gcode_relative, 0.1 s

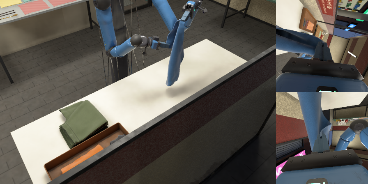R 466 23 385, 36 88 -32, -93 32 -17, 3. L 521 87 567, 33 -89 -31, 12 -29 95, 6. Base. Camera 1419 -946 1246, -57 44 -69, 61 79 0

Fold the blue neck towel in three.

T1 G91 G1 X5.4 Y-9.5 Z3.0 A-2.3 B-1.6 C-1.0 S1.8
T2 G91 G1 X4.0 Y0.7 Z-1.1 A0.2 B0.2 C3.2 S7.3
